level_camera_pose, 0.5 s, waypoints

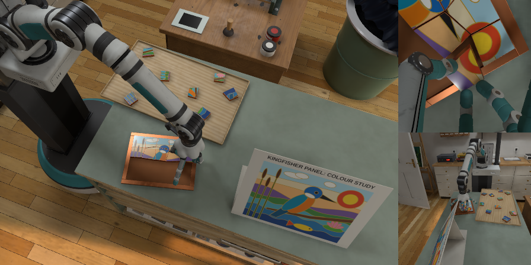R 8 1063 413, 0 100 0, 100 0 -9, 35, tips 0 -27 147, 112 -36 129, 13 21 148, -12 21 148, -112 -36 129. Base. Camera 1113, 4 90 43, 100 -4 0
R502766353500600500600500491035t500500500i500500500m500500500r500500500l500500500 B500500500

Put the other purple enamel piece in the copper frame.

R502766354500600500600500491020t500515493m497486494r503492497
